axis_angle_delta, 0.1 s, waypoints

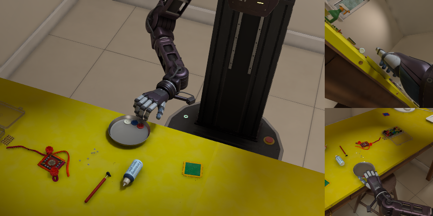R 519 -191 -4, 73 -23 -65, 64 -12 76, 0, tips 54 81 67, 19 67 88, 4 69 93, -11 66 89, -26 58 76. Camera 1629 145 1128, -71 -18 -68, -32 94 8

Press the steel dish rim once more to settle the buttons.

position: -1.4 0.3 4.3; rotation: 0.27 -0.39 -0.88 0.2; thumb: 0.0 0.0 0.0; index: 0.0 0.0 0.0; middle: -0.1 0.1 0.0; ring: 0.0 0.0 -0.1; little: 0.0 0.0 0.0
